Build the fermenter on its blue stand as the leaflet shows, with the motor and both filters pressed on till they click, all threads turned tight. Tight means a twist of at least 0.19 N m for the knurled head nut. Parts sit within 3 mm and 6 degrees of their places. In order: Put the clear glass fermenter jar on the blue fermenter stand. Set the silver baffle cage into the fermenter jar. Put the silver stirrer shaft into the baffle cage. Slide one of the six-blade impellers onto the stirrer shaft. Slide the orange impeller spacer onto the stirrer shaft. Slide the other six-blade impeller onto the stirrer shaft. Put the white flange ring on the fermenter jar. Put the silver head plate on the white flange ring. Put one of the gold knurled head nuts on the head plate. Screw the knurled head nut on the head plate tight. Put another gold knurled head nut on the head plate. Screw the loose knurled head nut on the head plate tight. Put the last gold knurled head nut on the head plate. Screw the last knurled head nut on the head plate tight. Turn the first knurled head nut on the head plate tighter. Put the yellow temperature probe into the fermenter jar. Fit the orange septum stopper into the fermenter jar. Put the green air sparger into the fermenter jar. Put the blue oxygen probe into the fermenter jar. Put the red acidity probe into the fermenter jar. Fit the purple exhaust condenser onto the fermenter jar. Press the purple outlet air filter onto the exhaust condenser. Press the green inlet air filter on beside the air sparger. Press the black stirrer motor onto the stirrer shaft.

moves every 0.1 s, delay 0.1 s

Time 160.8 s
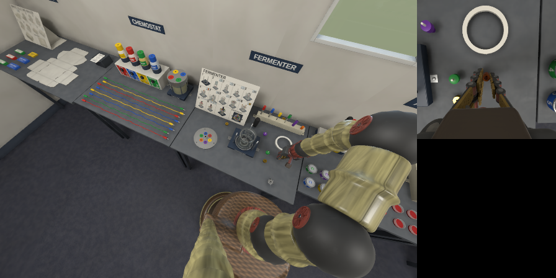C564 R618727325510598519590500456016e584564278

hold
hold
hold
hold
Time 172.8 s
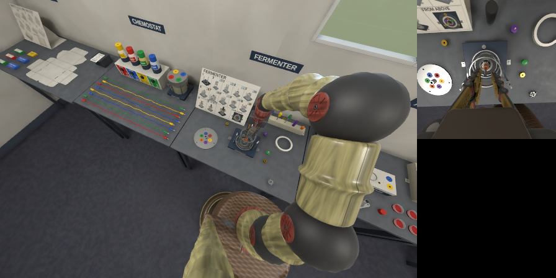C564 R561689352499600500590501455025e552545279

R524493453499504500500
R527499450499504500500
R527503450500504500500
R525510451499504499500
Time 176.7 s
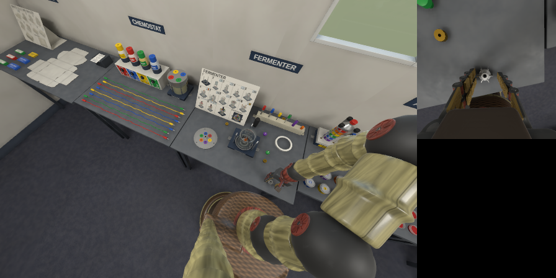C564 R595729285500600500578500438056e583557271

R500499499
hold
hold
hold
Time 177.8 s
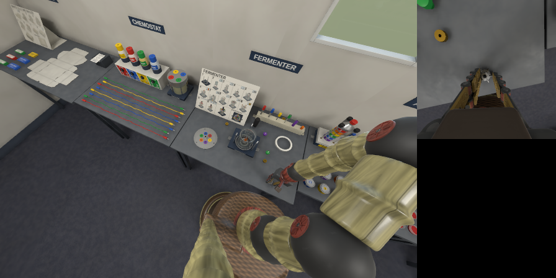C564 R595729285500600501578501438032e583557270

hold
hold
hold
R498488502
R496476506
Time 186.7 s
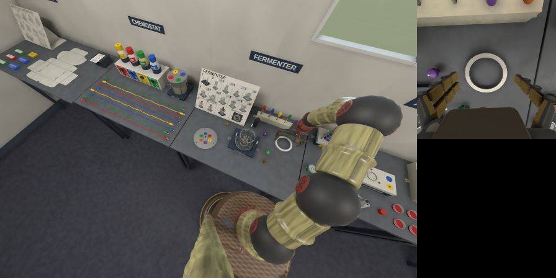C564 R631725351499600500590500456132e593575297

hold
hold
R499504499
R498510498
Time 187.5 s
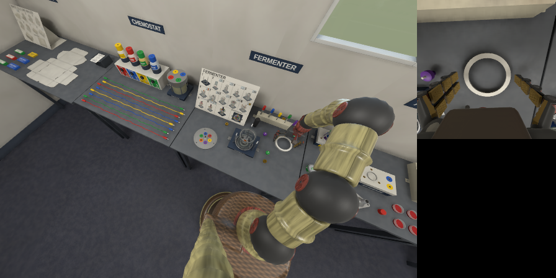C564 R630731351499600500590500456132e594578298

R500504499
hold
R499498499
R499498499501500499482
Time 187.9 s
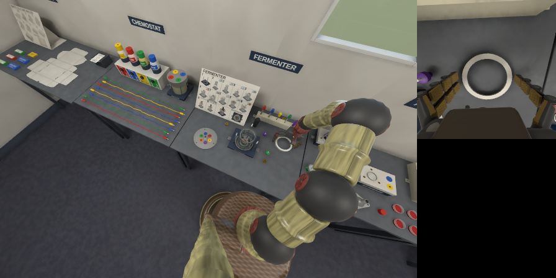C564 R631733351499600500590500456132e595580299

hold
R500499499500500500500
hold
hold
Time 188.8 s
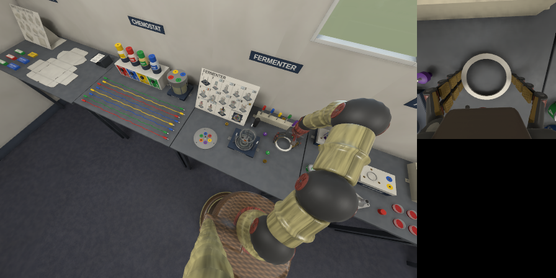C564 R631733351500600500590500456117e595580299

R481466500500501500500
R470464499500502500500
R464463500500502500500
R462463500
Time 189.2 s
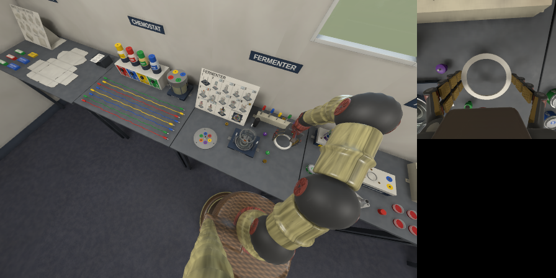C564 R623722351500600501589500455117e588570295

R462464500500502501500
R462464500500502501500
R462463499500502501500
R462463499499502501500
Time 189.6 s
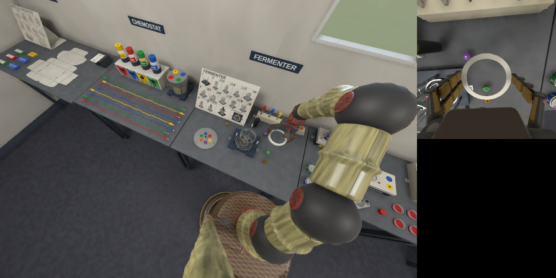C564 R607707352500600501588500453117e576558289

R462464499499502501500
R460467500499502501500
R457473500500502501500
R453480499500502501500
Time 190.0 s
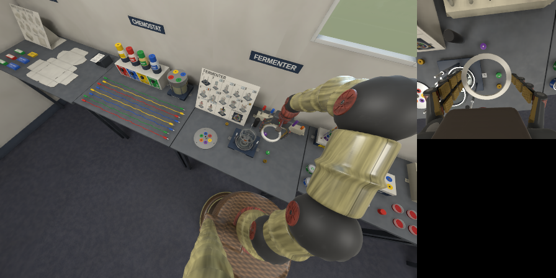C564 R591692352500600501587500450117e565548282

R451488499500503500500
R450495499
R454503499500502501500
R461509499500502502500
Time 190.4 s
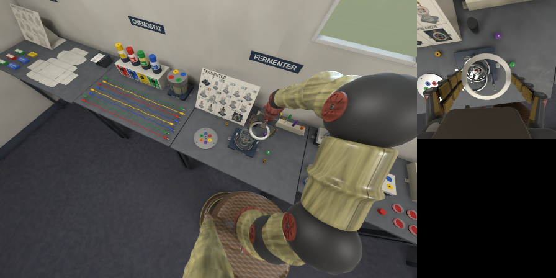C564 R571687352501600501585499447117e555544279

R477516499
R493519499
R501516499
R501511498
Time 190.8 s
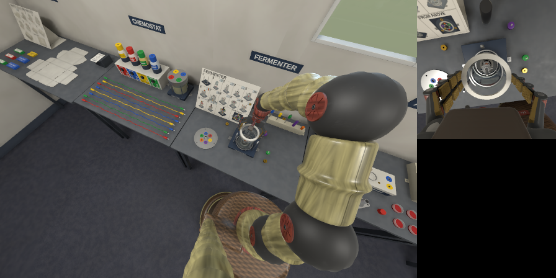C564 R560694353500600500584500446117e552547283

R500505498500500500500
hold
hold
hold
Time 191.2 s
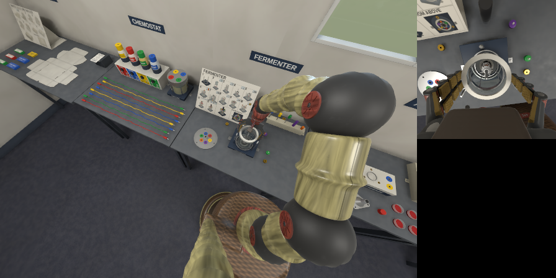C564 R560697352500600500584500446117e552548284

hold
hold
R501498498
R502498498
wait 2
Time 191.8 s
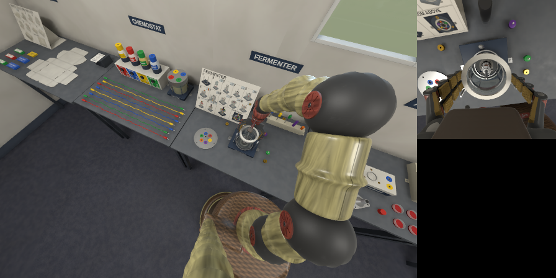C564 R560697352500600500584500446117e552548284

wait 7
R500499499
R500500499
R499501499
R500502499
R500503499
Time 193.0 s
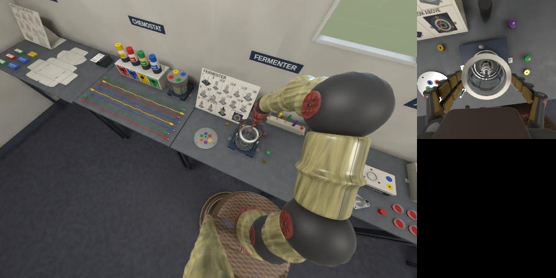C564 R560697352500600500584500446117e552548284

R501503499
R500503498
R500503498
R500504499
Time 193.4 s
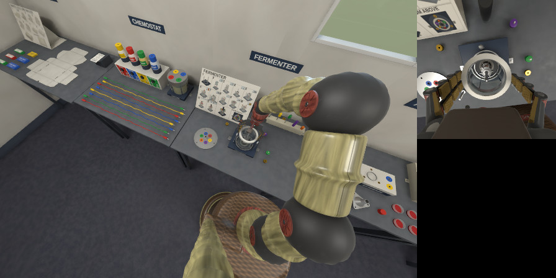C564 R560699352500600500584500446117e552550286

hold
R501500499
hold
hold
R501498499
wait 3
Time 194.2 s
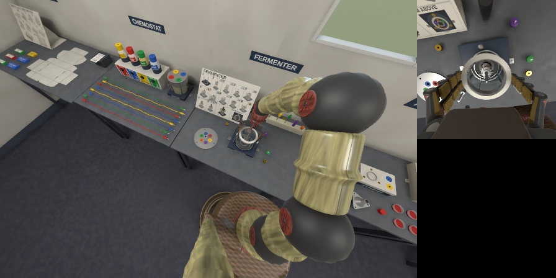C564 R560700352500600500584500446117e552550286

R500498499500500500511
hold
hold
hold
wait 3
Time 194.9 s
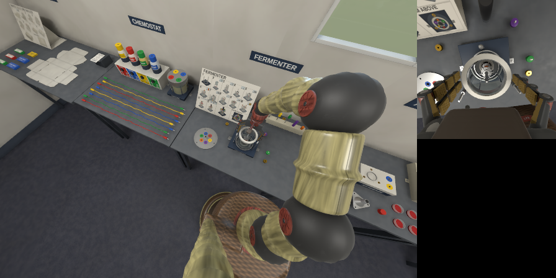C564 R560700353500600500584500446128e552550286

hold
R501496498
R501487499
R499475499500499500460
R495462499500497500460
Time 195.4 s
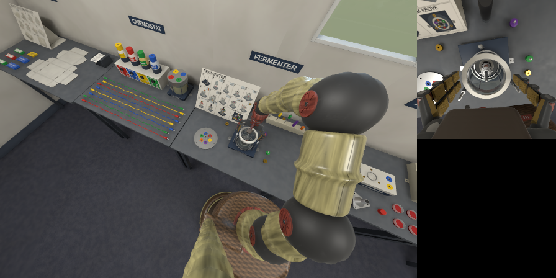C564 R560699352500600500584500446128e552549285

R487460500500492500460
R472470504500482500500
R458486506500473500460
R451496508499468500460
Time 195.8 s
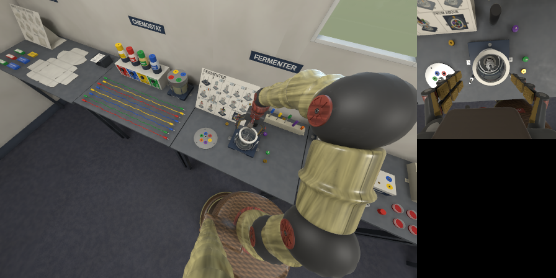C564 R554684354500600501591500458116e548543278

R451501507499467501460
R452507506500468501460
R454513506501469501460
R456521505500471501460
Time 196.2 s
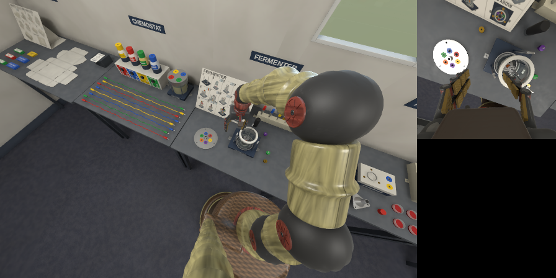C564 R533685357501600500600499504085e540545280

R459527505500474501464
R461531505500475501500
R462532505500475501500
R463532504501475501500
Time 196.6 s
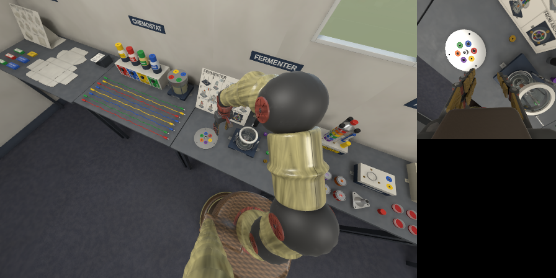C564 R515696360501600499590500543052e531552289

R463532503501476501500
R465529503500477501500
R470525504500480501500
R480518503501486502500
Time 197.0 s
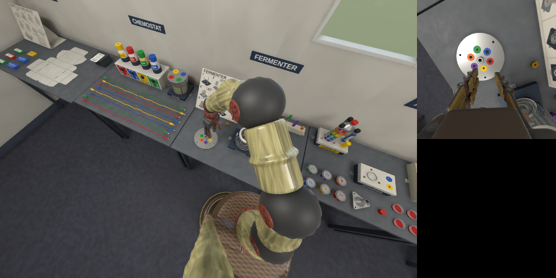C564 R498711363501600499567500574042e519564298

R488510500501491502500
R495503500501496501500
hold
hold
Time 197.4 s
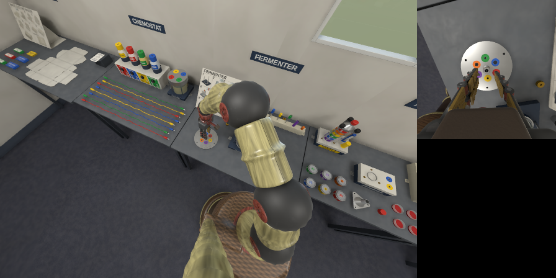C564 R493715364500600500558500582042e517566299

hold
hold
R500506499
R499514500500501500500
R499516499
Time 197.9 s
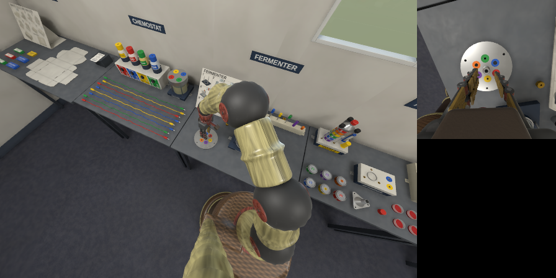C564 R493716364500600500558500581042e517567300

R499513500
R500512499
R501511498
R501511498
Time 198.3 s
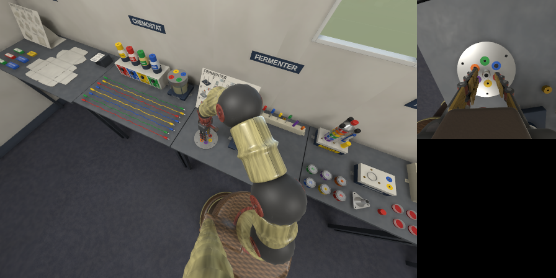C564 R493723364500600500559500581042e516572303

R501509499
R500505499
hold
R500498499
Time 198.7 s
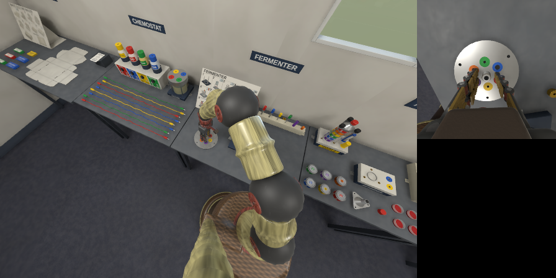C564 R493728364500600500559500581042e515575305

R501498499500500500460
R501499499500500500460
R501499499500500500460
hold
hold
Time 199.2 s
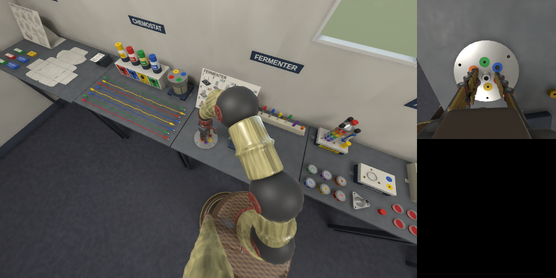C564 R493728364500600500559500581041e515575305

R500499499500500500461
hold
hold
hold
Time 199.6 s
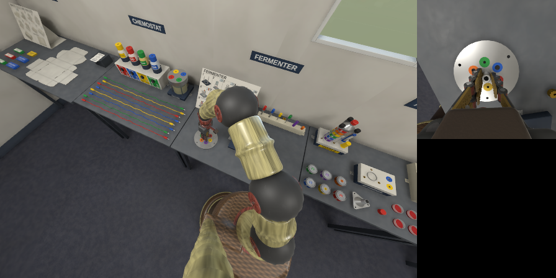C564 R493728364500600500559500581022e515575305

hold
hold
hold
hold
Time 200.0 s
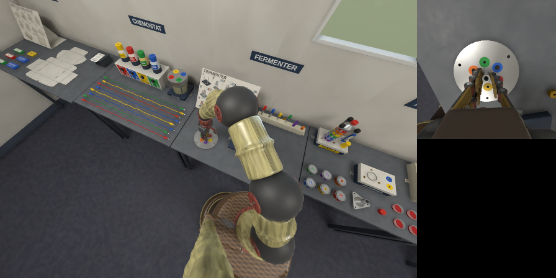C564 R493728364500600500559500581021e515575305

hold
R502486498500502500500
R505472498500505500500
R512455499501513501500
R520442497501522501500
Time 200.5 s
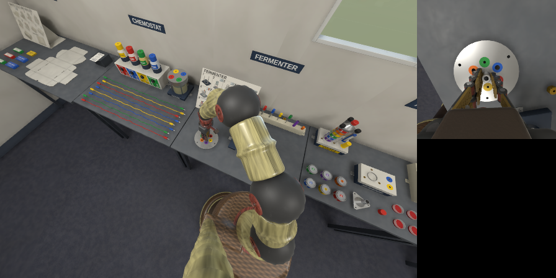C565 R494725363500600499561501579021e516572303

R526440495501526500500
R526444496500526500500
R525448496500527500500
R525448498500527500500
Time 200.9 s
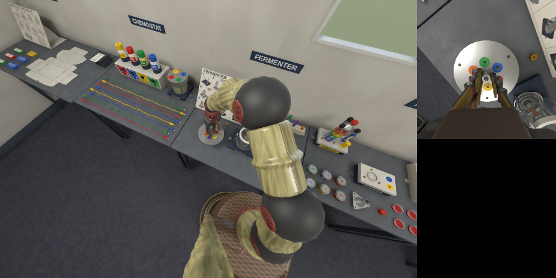C564 R504701361499600500587501549021e526554290

R528451496500526499500
R530458495500526499500
R530469494500530500500
R529478496500533500500
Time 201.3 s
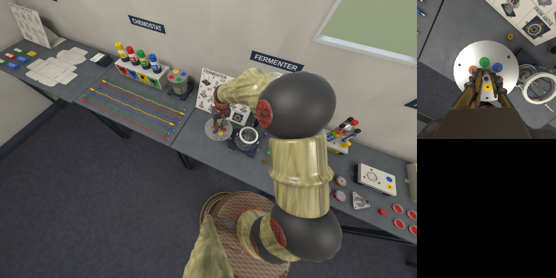C565 R515686360500600500599500516021e532547282

R530486495500535500500
R532489495500536499500
R533491494500536500500
R534492493501536500500
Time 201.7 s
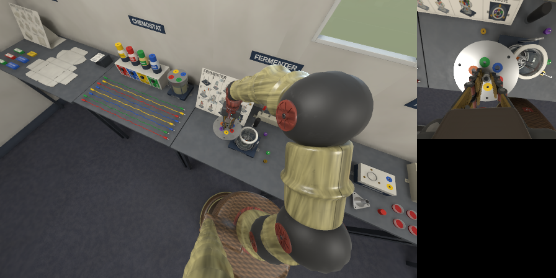C565 R527681358500600500594500465021e538543278

R535493493501536499500
R535493493500535499500
R534493493500535500500
R533493494500536500500
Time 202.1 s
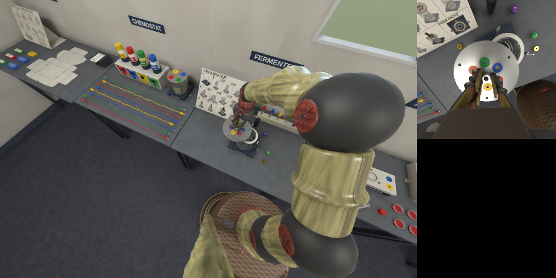C564 R541680355500600500563500422021e543542276

R534493494500536499500
R533494494500534499500
R525498494501526500500
R516503495501517500500
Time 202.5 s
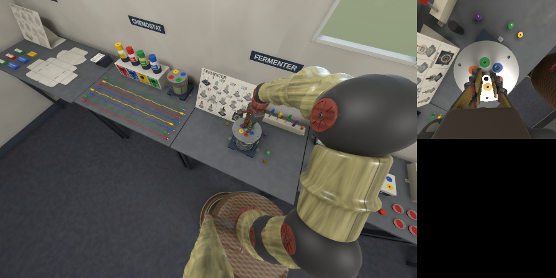C564 R555680353500600500514500401021e549541274

R508506497500508499500
R502506499
R500502499500500500500
hold
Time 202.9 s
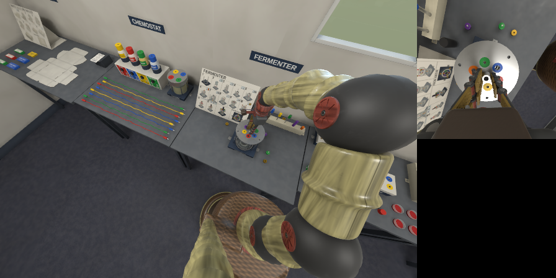C564 R560684352501600500498500400021e550543276

hold
hold
hold
hold
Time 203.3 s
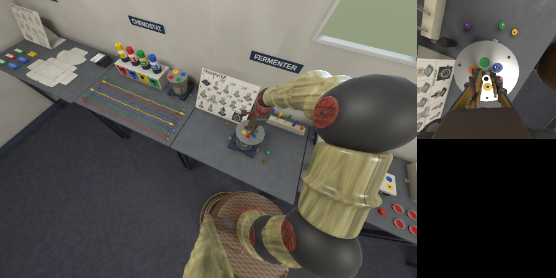C564 R560684352500600500498500400021e551543276

hold
R500495499
hold
hold
hold
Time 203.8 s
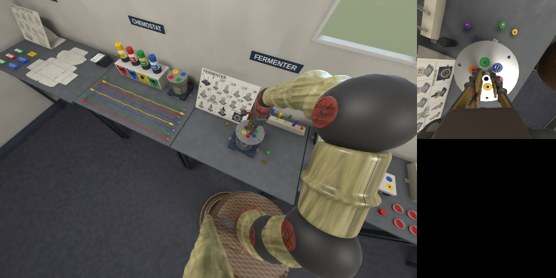C564 R560685352500600500498500400021e551543276

R501495499500499501500
R501496499
R501497499500499502500
R501498498
R501499498
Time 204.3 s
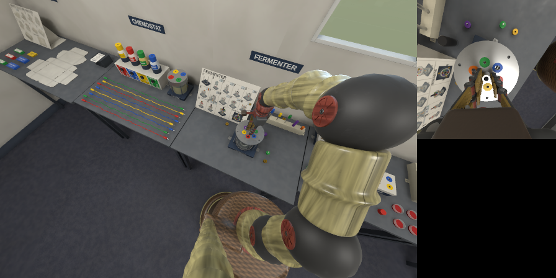C564 R560685352498600500500500400021e551543277

R501499498
R501499499
R501499499
R500500498
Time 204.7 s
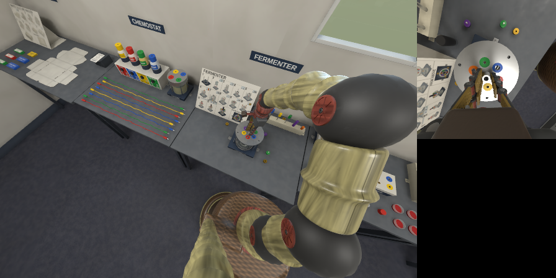C564 R560687352498600500500500400021e551544278

R500500498
R500499498
R501499499
R501500499
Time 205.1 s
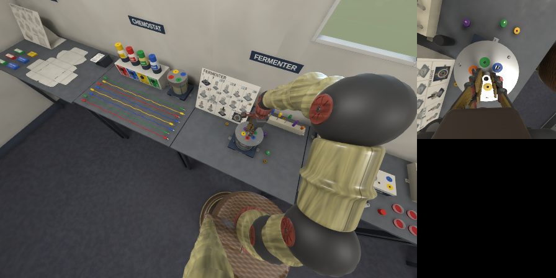C564 R560689352498600500500500400021e552545279

R501500499
R500499499
R500499498
R500499498
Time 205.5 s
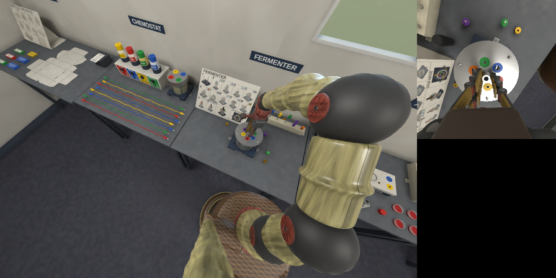C564 R560692352498600500500500400021e552546280

R501498498
hold
hold
R501495499
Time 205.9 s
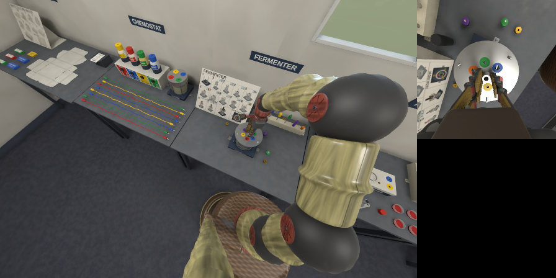C564 R560692352498600500500500400021e552546281

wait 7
R500498498500500500513
hold
hold
hold
hold
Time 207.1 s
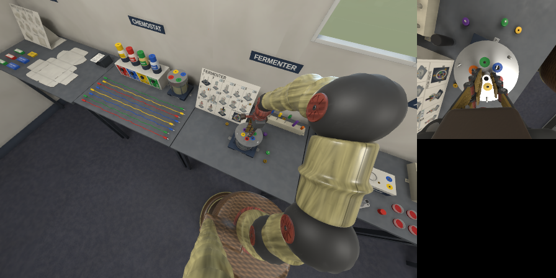C564 R560692352498600500500500400026e552547281

hold
R501497499
R500487500
R499477502500498499508
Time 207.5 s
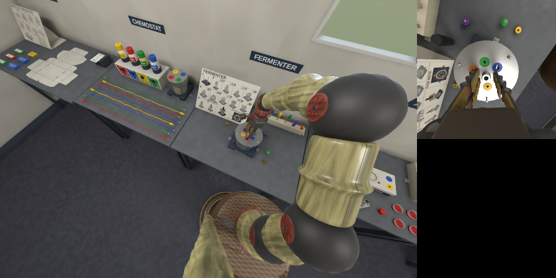C564 R560692352498600500500500400034e552546281

R494476508500489498500
R488482516500479499500
R483491524500470500500
R480498529500465500500
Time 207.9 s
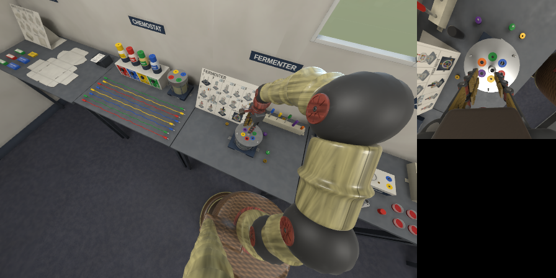C564 R556683358500600500521500402043e550544280

R478503531500463500500
R478505531500462500500
R479509529500462501500
R480513527501463501500
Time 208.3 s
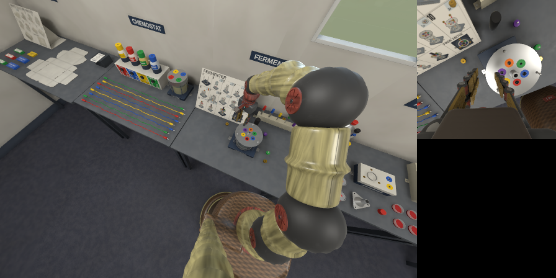C564 R547685371500600499569499428042e546550288

R482521526501467501500
R483528524501471500500
R484538522501474500500
R485545520501475501500
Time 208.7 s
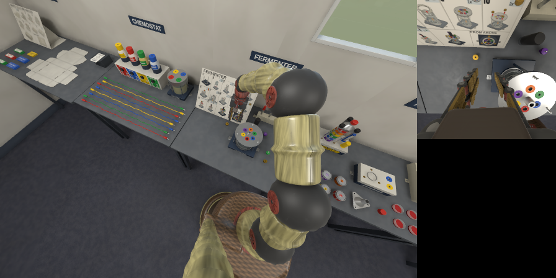C564 R538698384501600499596499472042e541563303

R487547518501477501500
R488543516501479501500
R491531512501484500500
R495518507501490500500
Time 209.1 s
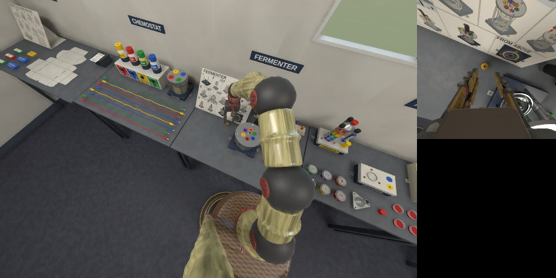C565 R534716391500600498600500500042e539574312

R498507502502495501500
R500502499
R501499499501500500500
hold
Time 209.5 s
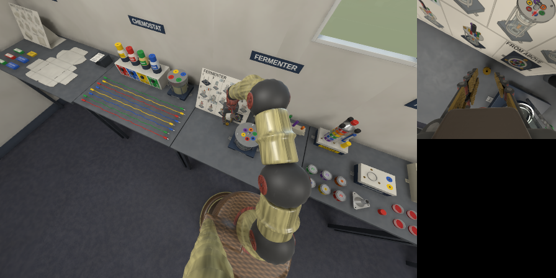C565 R533719392500600500600500507042e538579315

hold
hold
hold
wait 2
R501505499
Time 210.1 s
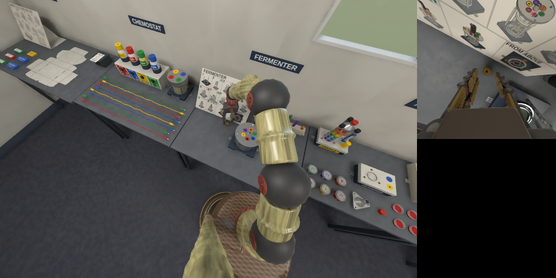C565 R533719393500600500600500507042e538579315

R501512499
R501515498500500501500
R501513498
R501512498
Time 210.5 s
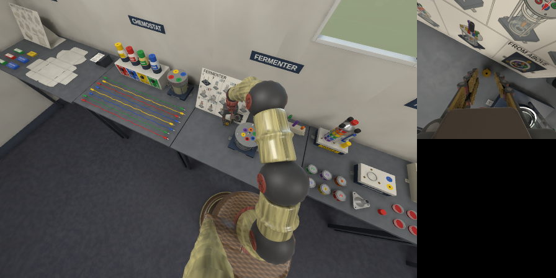C565 R533724393500600500600500507042e538582317

R501510498
R500505499
hold
hold
